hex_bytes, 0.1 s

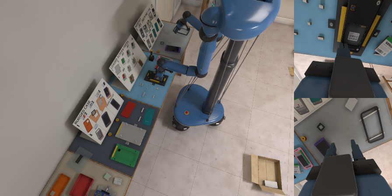R 243 1373 1611, -27 93 24, 65 -1 76, 50. L 65 1475 1097, 0 100 0, 37 0 93, 2. Base. Camera 1518, -3 85 52, 100 4 0

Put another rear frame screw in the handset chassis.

80080080080080080078F800800800800800800FFF800800800
